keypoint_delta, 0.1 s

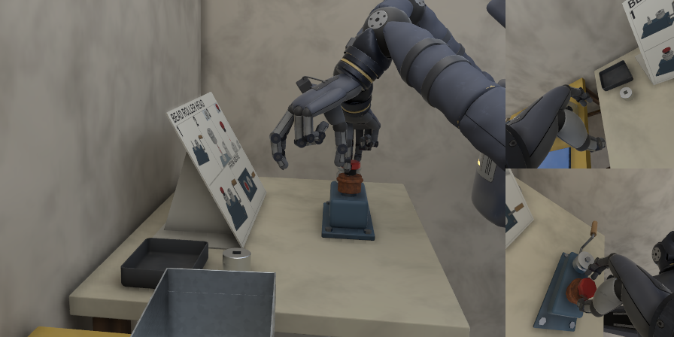R 215 268 1242, 0 100 0, 35 0 94, 48, tips 15 16 125, 24 78 125, 6 78 126, -10 40 66, -21 39 60. L 95 190 902, 0 100 0, 99 0 13, 75, tips 15 -2 124, 24 -91 126, 6 -92 125, -10 -40 66, -22 -39 60. Camera 1215, 0 22 97, 100 -2 0

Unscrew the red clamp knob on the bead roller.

R500500499498499505503500493t500500500i500501500m500500500r500500500l500500500 L502499499503500501494500499t500500500i500500500m500501500r500500500l500500500
